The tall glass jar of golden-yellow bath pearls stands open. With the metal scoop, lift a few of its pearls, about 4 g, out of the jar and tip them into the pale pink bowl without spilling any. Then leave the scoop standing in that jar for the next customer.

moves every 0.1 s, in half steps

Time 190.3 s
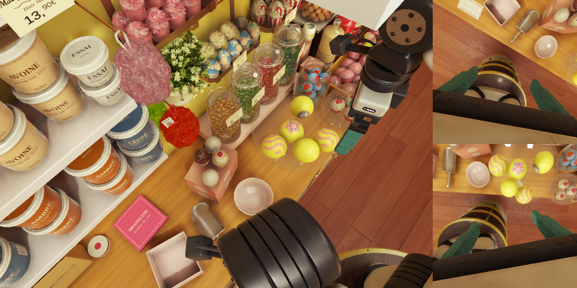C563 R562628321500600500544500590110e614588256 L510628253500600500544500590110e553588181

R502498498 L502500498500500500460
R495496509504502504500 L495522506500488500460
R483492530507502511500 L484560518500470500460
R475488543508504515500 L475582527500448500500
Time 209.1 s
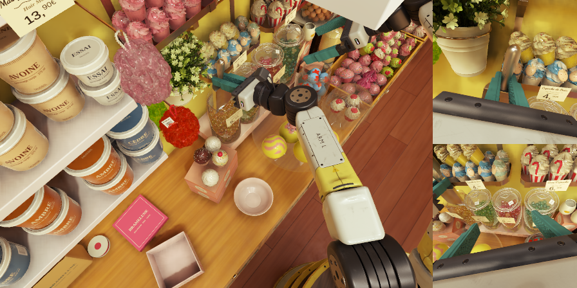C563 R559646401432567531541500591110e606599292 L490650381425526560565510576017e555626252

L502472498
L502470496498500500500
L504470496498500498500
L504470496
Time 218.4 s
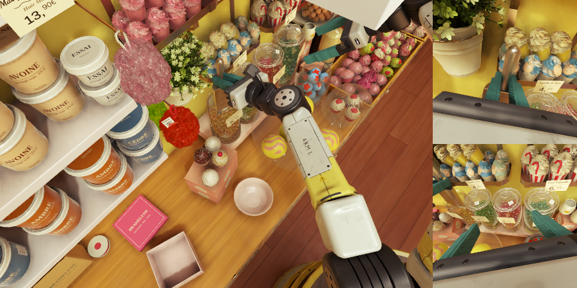C563 R560646401432567531541500591110e606599291 L491650381438538569576508564017e550622248

L502470498498500500500
L504472498
L504472496498500498500
L505470494
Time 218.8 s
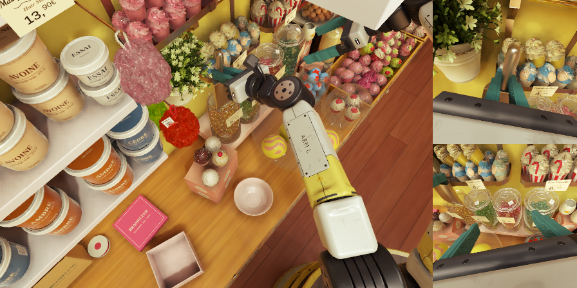C563 R560646401432567531541500591110e606599291 L491645382438540568576509564017e549623248

L503472494
L502476496500500500500
L503486494
L503494494
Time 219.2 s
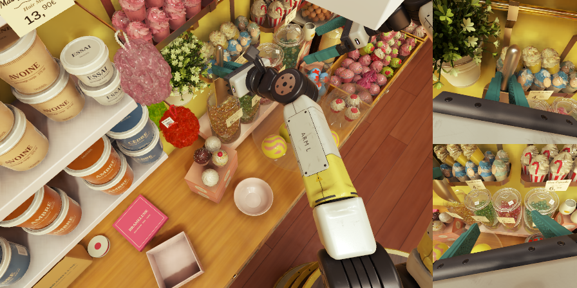C563 R560646401432567531541500591110e606599291 L491640382438540568576509564017e549624249

hold
hold
hold
hold
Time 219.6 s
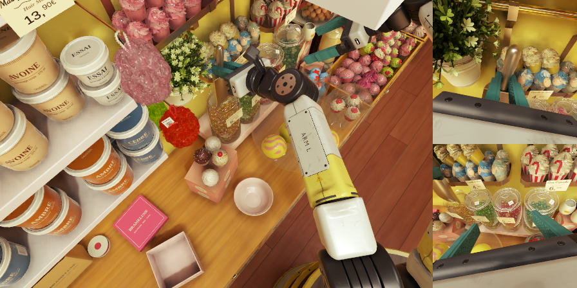C563 R560646401432567531541500591110e606599291 L491640382438540568576509564017e549624249

hold
hold
hold
hold
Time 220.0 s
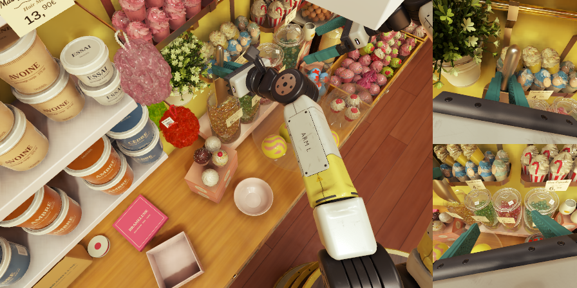C563 R560646401432567531541500591110e606599291 L491640382438540568576509564017e549624249

hold
hold
hold
hold
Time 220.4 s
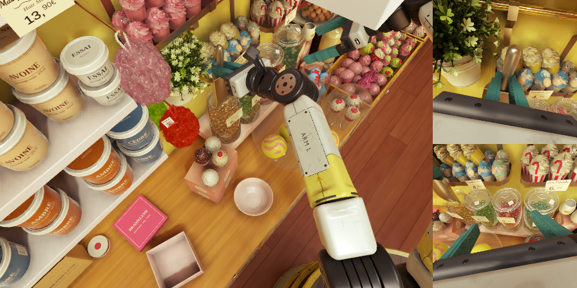C563 R560646401432567531541500591110e606599291 L491640381438540568576509564017e549624249

hold
hold
hold
hold
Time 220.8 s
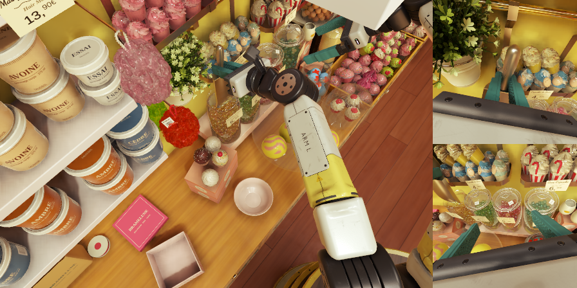C563 R560646401432567531541500591110e606599291 L492640381438540568576509564017e549624249

L510500499495504509500
L520502504492510521500
L524502505491512527500
L524500503491512527500
